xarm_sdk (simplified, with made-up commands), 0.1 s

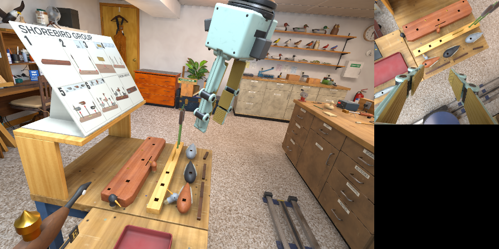R 779 -239 1100, 17 -15 -98, -55 -84 3, 68. Camera 780 215 1254, 12 -92 -37, -98 -17 9
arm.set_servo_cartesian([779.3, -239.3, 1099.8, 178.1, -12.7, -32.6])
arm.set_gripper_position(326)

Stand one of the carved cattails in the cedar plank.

arm.set_servo_cartesian([802.2, -294.7, 1091.9, 177.6, -16.1, -37.5])
arm.set_gripper_position(167)
